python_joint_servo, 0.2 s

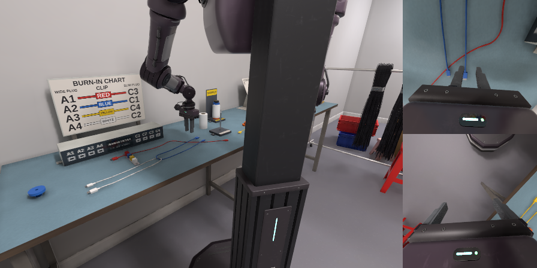R joints -6 -5 36 99 -3 -91 -9, 349 -424 894, 0 0 -100, 42 91 0, 110. L joints 31 15 -37 57 -67 -58 37, 496 140 846, -1 1 -100, 81 59 0, 29. Torso joints 915. Base. Camera -533 278 1230, 91 -18 -37, -20 -98 -1
right.servo_j([-0.107, -0.083, 0.636, 1.731, -0.060, -1.595, -0.150])
right.gripper.move(0.110)
left.servo_j([0.545, 0.266, -0.649, 1.002, -1.172, -1.013, 0.652])
left.gripper.move(0.029)
torso.move(0.915)
base.move(0.000, 0.000, 0.000)

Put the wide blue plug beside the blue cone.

right.servo_j([-0.108, -0.084, 0.636, 1.732, -0.060, -1.596, -0.151])
left.servo_j([0.590, 0.191, -0.676, 0.919, -1.115, -1.030, 0.641])
